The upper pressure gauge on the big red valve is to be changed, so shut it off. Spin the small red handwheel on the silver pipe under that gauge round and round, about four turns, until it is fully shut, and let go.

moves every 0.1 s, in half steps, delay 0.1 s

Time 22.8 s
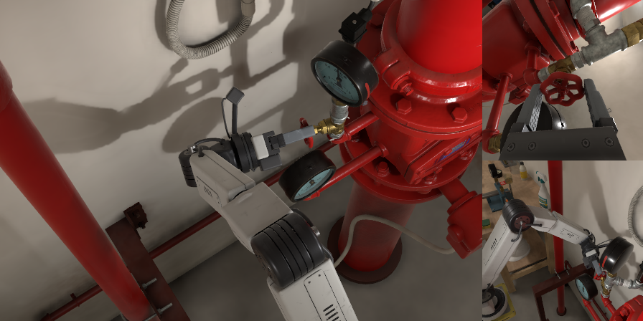C566 R521808398596500529515415450052

R500498500594500528500
R500498500594500528500
R500498500594500528500
R500498500592500528500
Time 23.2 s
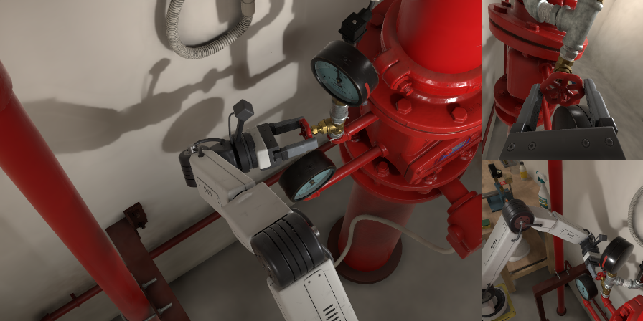C566 R521808398596500529529479406052

R500498500592500528500
R500498500575500523500
R500498500539500512500
R500498500512500505510
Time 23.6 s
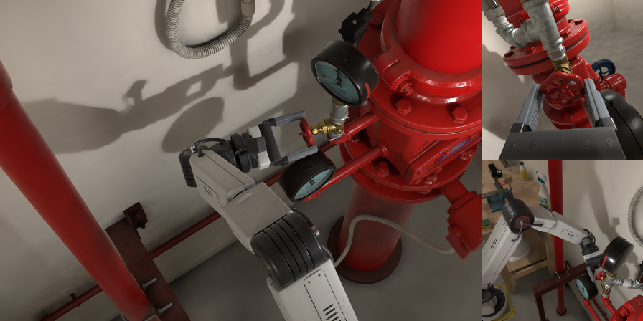C566 R521808398596500529528530409052

R500498500502500500509
R500502500478500493500
R500502500441500482500
R500502500415500475500
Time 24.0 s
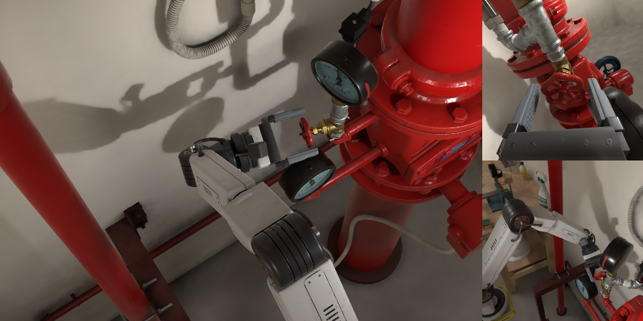C566 R521808398596499529529520406061

R500500500408500472500
R500500500408500472500
R500500500408500472500
R500500500408500472500
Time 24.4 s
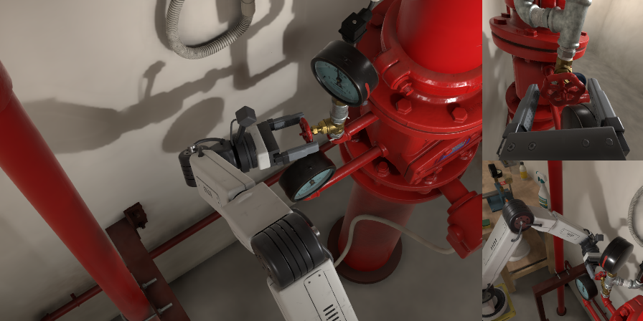C566 R521808398596500529526452416061

R500500500408500472500
R500500500408500472500
R500500500408500472500
R500500500408500472500
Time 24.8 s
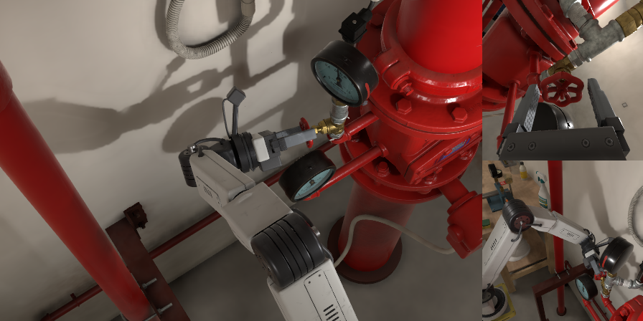C566 R521808398596500529508404474061

R500500500425500477500
R500500500461500488500
R500500500488500497500
hold
